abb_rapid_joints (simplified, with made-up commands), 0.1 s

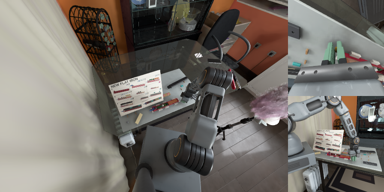R joints 11 59 95 0 26 -82, 519 -86 33, 0 0 -100, -95 31 0, 10. Torso joints 565. Base. Head 12 58. Camera 7 181 828, 52 11 -85, 21 -98 0
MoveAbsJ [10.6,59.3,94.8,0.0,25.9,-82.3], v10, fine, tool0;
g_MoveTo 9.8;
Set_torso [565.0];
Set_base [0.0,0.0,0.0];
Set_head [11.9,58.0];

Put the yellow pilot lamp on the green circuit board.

MoveAbsJ [10.1,56.9,96.1,-0.1,26.9,-82.2], v100, fine, tool0;
g_MoveTo 0.0;
Set_base [-0.2,0.0,0.0];
